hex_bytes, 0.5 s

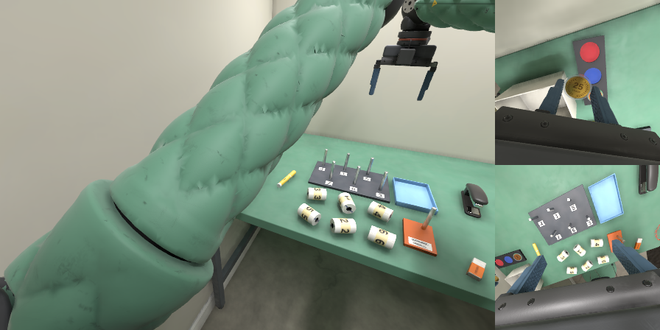R 425 133 645, 0 100 0, 79 0 -61, 110. L -34 350 795, 0 100 -1, 83 1 56, 45. Camera 471, 0 50 87, 100 1 0

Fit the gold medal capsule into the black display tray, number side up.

8037F78038008007FF0009718FE86180080E4EEA06
